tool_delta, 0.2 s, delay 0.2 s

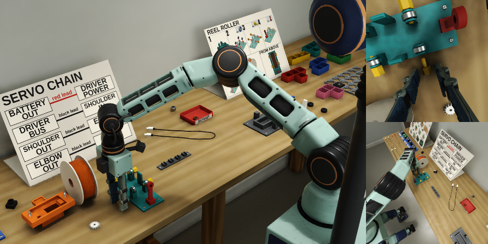R -188 972 1170, 2 100 -1, 66 -2 -75, 34. Camera 995, 0 51 86, 100 0 0

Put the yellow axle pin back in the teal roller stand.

R500500500500500500474
